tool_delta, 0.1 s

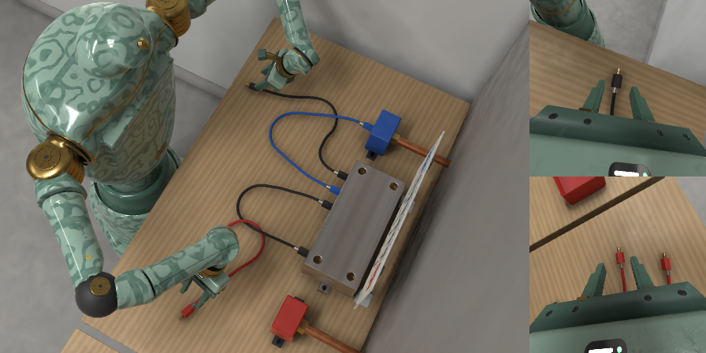R -145 1487 291, -37 84 -40, -74 -1 67, 44. L 28 1526 940, -51 84 19, 35 0 94, 44. Base. Camera 2415, 2 92 38, 100 -2 0

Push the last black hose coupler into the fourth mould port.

R502501502498500502500 L500500500 B500500500
